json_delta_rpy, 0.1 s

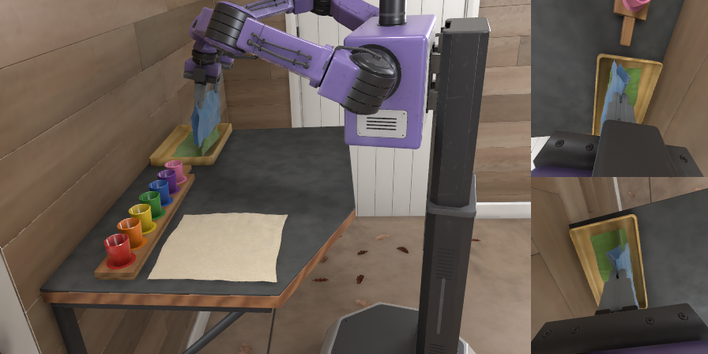R 626 -166 181, 23 5 -97, -95 -22 -23, 2. L 588 8 181, 23 6 -97, 95 22 24, 2. Base. Camera -93 1148 540, 36 -83 -42, -93 -36 -8

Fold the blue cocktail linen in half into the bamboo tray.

{"right": {"position": {"x": 13.2, "y": -0.2, "z": -0.5}, "rotation": {"roll": 0.6, "pitch": -1.3, "yaw": 0.1}, "grip": 0.03}, "left": {"position": {"x": 12.3, "y": 0.1, "z": -0.3}, "rotation": {"roll": -0.1, "pitch": -1.0, "yaw": 0.3}, "grip": 0.03}}
